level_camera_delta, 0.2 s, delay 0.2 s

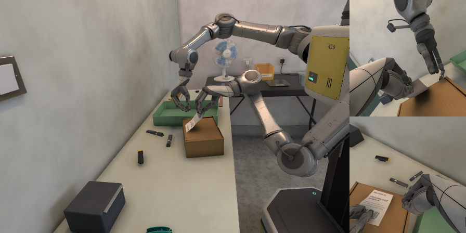R 27 340 924, 38 87 -30, -89 43 13, 0, tips 18 44 134, 25 55 135, 6 53 135, -12 55 132. L 81 320 838, -57 82 -3, 82 57 6, 0, tips 17 -42 134, 25 -54 136, 7 -56 135, -11 -52 131. Base. Camera 1257, -3 38 93, 100 9 0

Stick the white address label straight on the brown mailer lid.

R502505482500500500500t500502499i499497499m501500500r500500500 L520525501500499500500t496491497i499506498m499504498r500500500 B500500500
